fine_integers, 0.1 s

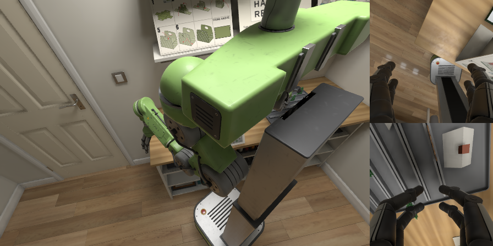R 200 -651 102, 6 6 -100, -72 69 0, 27, tips 19 -21 146, 18 22 147, -18 22 147, -18 -22 146. L 404 218 219, 0 0 -100, 0 -100 0, 126, tips 18 74 147, 18 -74 147, -18 -74 147, -18 74 147. Base. Camera -165 368 932, 59 -36 -73, -60 -79 -10
19969,-65056,10233,-12049,28169,469,2701,1862,-2135,14606,1842,2166,14675,-1842,2214,14653,-1842,-2190,14639,40438,21848,21883,-31401,7,18,12610,1842,7399,14658,1842,-7407,14654,-1842,-7407,14654,-1842,7407,14654,0,0,0

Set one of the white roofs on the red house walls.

15151,-65162,10040,-13272,27631,539,2681,1863,-2143,14604,1842,2113,14670,-1842,2223,14648,-1842,-2206,14712,40446,21852,21884,-31393,8,-2,12610,1842,7401,14657,1842,-7410,14653,-1842,-7410,14652,-1842,7409,14653,8,12,3
